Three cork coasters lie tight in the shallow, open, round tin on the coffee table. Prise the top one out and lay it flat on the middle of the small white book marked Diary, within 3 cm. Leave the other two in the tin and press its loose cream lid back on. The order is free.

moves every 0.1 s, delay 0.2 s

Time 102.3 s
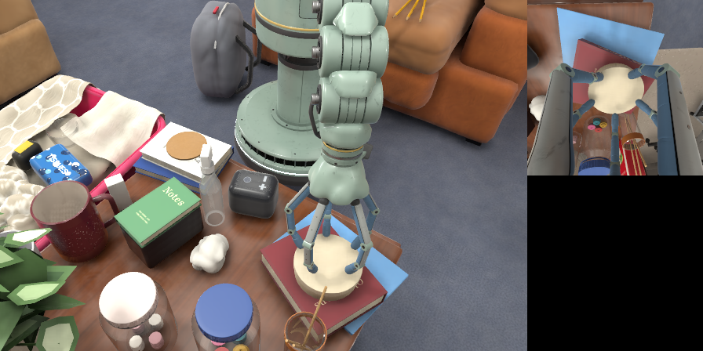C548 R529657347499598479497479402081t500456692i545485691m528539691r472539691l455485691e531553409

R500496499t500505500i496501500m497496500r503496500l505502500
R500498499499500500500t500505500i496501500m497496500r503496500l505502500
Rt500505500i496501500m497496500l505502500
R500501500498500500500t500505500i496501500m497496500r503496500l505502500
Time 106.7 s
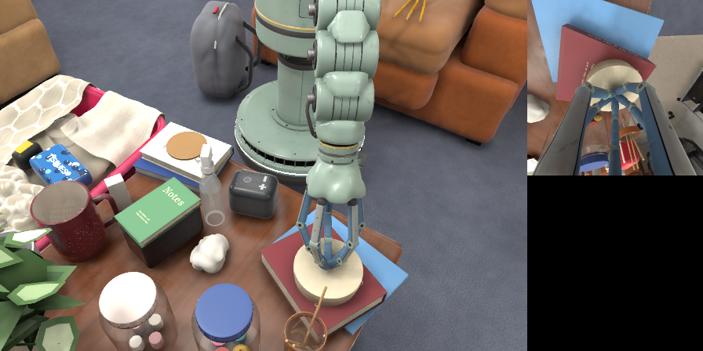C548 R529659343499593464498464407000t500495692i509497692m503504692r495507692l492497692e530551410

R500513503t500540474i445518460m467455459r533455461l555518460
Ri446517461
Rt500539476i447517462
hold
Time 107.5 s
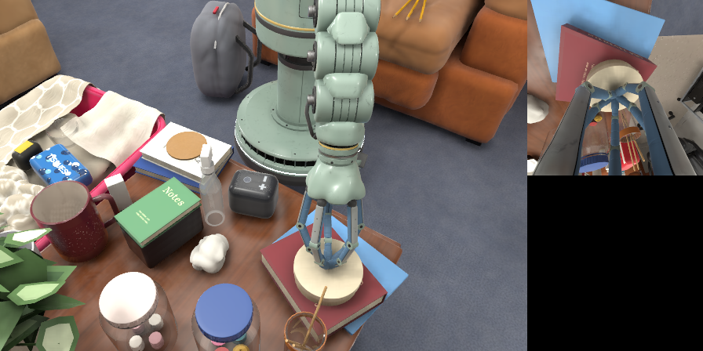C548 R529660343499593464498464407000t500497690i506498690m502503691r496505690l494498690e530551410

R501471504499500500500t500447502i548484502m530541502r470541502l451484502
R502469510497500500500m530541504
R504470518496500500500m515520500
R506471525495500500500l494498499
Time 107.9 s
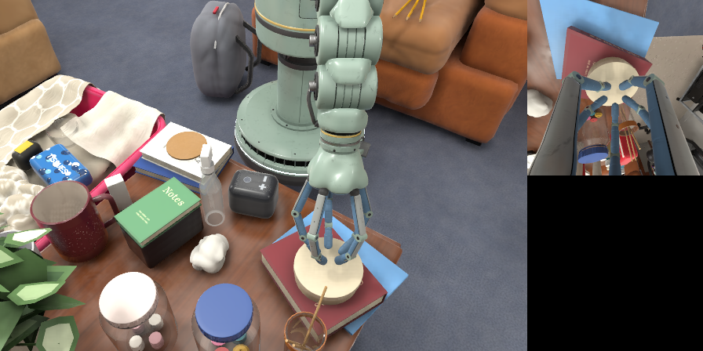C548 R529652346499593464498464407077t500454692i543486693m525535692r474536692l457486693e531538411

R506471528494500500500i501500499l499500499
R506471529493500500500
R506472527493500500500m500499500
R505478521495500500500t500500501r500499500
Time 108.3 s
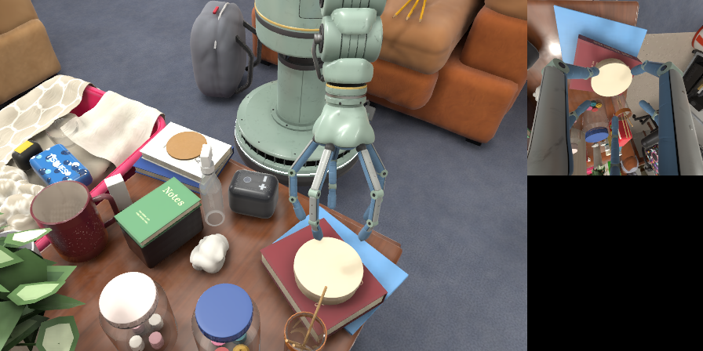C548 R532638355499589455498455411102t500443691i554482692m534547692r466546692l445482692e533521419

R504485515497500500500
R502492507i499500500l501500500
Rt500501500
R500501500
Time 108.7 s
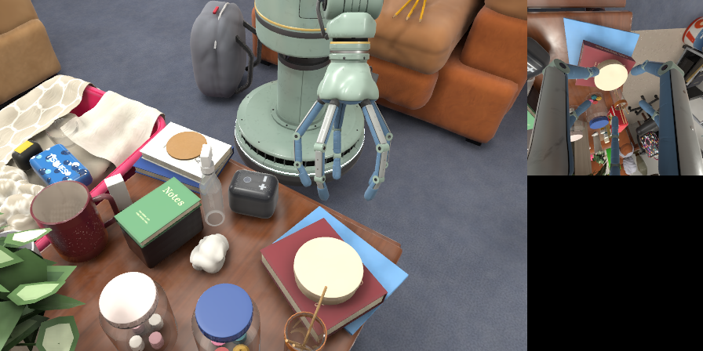C548 R534629363499585448498448415102t500443692i554482691m534546692r467546692l446482691e535513424

hold
hold
hold
hold
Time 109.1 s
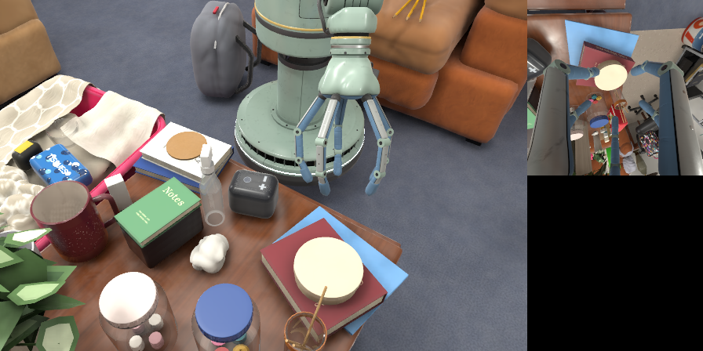C548 R534629364499586448498448414101t500444692i554483691m534546692r467546692l446482691e535513424

hold
hold
hold
hold
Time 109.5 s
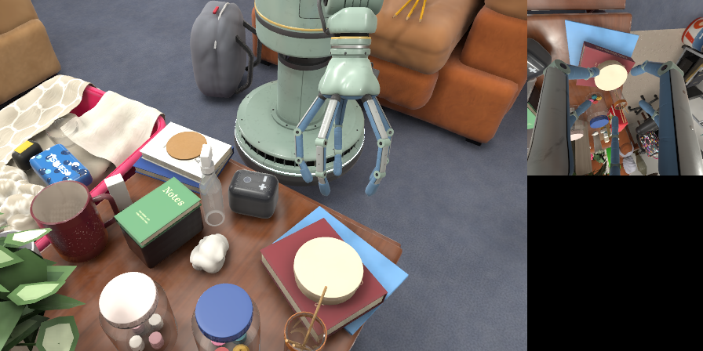C548 R534629364499586448498448414101t500444692i554483691m534546692r467546692l446482691e535513424

hold
hold
hold
hold
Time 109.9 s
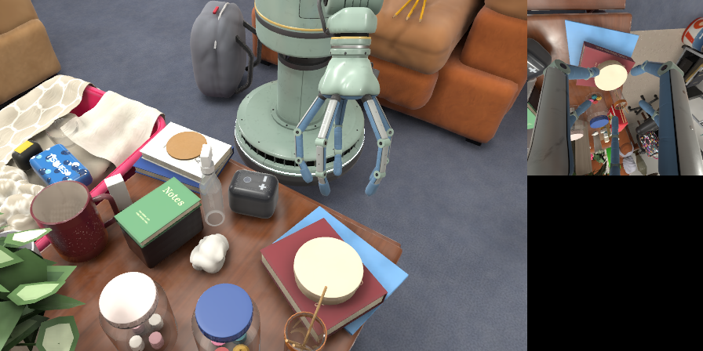C548 R534630364499586448498448414101t500444692i554483691m534546692r467546692l446482691e535513424

hold
hold
hold
hold
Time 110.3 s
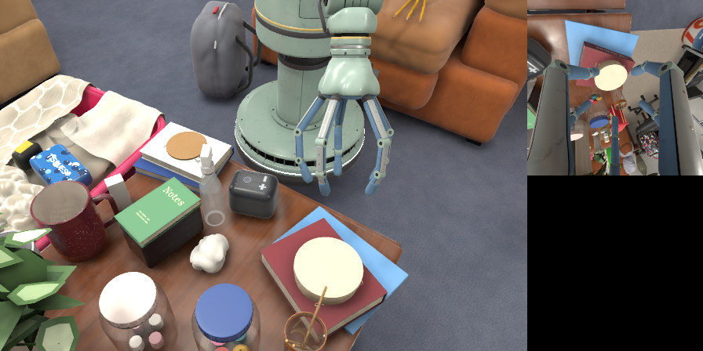C548 R534630364499586448498448414101t500444692i554483691m534546692r467546692l446482691e535513424

done
